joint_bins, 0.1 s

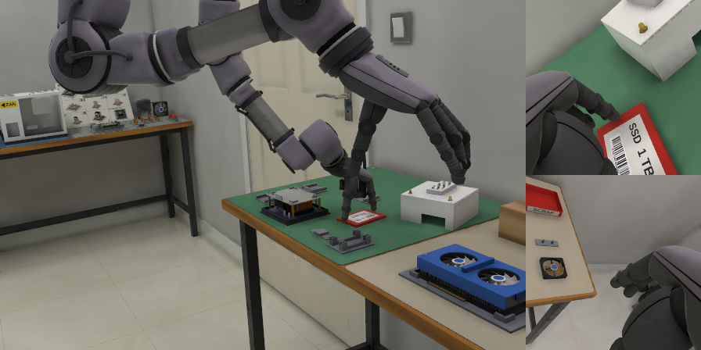R joints -14 8 119 5 -68 4, 400 -300 303, 0 0 -100, 100 0 0, 96, tips 15 -12 123, 26 105 124, 5 106 125, -16 106 122, -40 102 103. L joints -16 1 54 -65 -34 112, 259 342 26, 0 2 -100, -55 -84 -2, 55, tips 15 1 126, 25 -94 128, 5 -44 67, -12 -41 60, -27 -39 54. Torso joints 763. Base. Camera 434 -942 475, -30 92 -26, 96 29 -7

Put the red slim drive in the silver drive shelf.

128 128 128 128 128 128 255 128 128 128 128 128 128 128 128 128 128 128 128 128 128 128 128 128 128 128 128 128 154 128 133 126 129 122 126 128 128 134 128 129 133 128 130 133 128 128 128 128
